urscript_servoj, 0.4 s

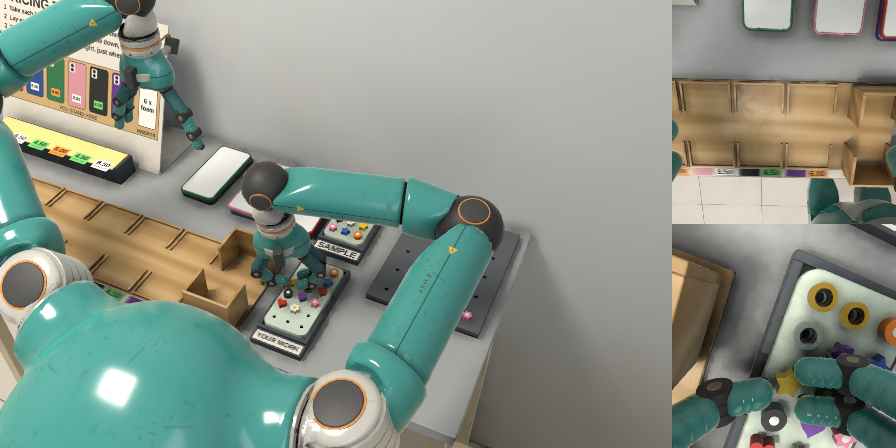R joints 132 40 -72 117 -83 98 -9, 395 8 27, 12 -9 -99, 42 -90 13, 11, tips 0 -15 129, 12 14 131, -12 13 129. L joints 159 88 -81 104 -55 115 -33, 427 266 245, 0 0 -100, 0 -100 0, 126, tips 0 75 145, 12 -74 147, -12 -74 147. Torso joints 258. Base. Camera -287 -416 928, 65 33 -69, 45 -89 0
servoj([2.3039, 0.7003, -1.2617, 2.0487, -1.4421, 1.7070, -0.1544]) # right
rq_move(232) # right
set_thumb([0.000, -0.015, 0.129]) # right
set_index([0.012, 0.014, 0.131]) # right
set_middle([-0.012, 0.013, 0.129]) # right
servoj([2.7738, 1.5289, -1.4180, 1.8078, -0.9653, 2.0044, -0.5703]) # left
rq_move(0) # left
set_thumb([0.000, 0.075, 0.145]) # left
set_index([0.012, -0.074, 0.147]) # left
set_middle([-0.012, -0.074, 0.147]) # left
set_torso([0.258])
set_base([0.000, 0.000, 0.0000])

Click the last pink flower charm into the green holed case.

servoj([2.2832, 0.7470, -1.2352, 2.0092, -1.3789, 1.7221, -0.2293]) # right
rq_move(231) # right
set_middle([-0.012, 0.014, 0.130]) # right
servoj([2.7738, 1.5307, -1.4179, 1.8088, -0.9652, 2.0045, -0.5710]) # left
set_base([0.000, 0.000, 0.0004])
